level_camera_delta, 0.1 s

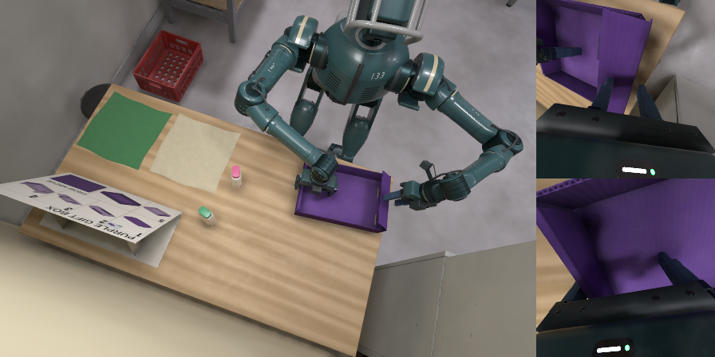R 217 1050 348, 2 100 -1, 97 -2 -23, 108. L 463 973 292, -42 90 8, 88 43 -20, 42. Base. Camera 1883, 5 94 35, 100 -5 0

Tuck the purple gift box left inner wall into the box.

R500509501501500502501 L490505502500500500502 B500500500
